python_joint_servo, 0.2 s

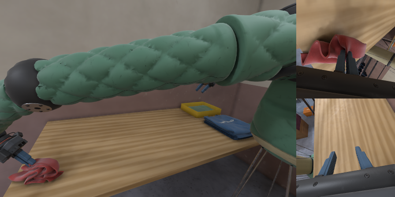R joints 82 60 -92 116 113 -49 -47, 680 -148 330, 0 70 -71, 100 0 0, 49. L joints 63 67 -106 36 141 -98 -65, 558 888 64, -26 -66 -71, -27 -65 71, 5. Torso joints 832. Base. Camera -72 637 531, 87 -40 -28, -40 -91 7
right.servo_j([1.430, 1.050, -1.600, 2.033, 1.980, -0.848, -0.814])
right.gripper.move(0.049)
left.servo_j([1.100, 1.178, -1.842, 0.635, 2.453, -1.713, -1.135])
left.gripper.move(0.005)
torso.move(0.832)
base.move(0.000, 0.000, 0.000)

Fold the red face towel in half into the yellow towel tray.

left.servo_j([1.098, 1.176, -1.841, 0.632, 2.454, -1.714, -1.137])
left.gripper.move(0.002)
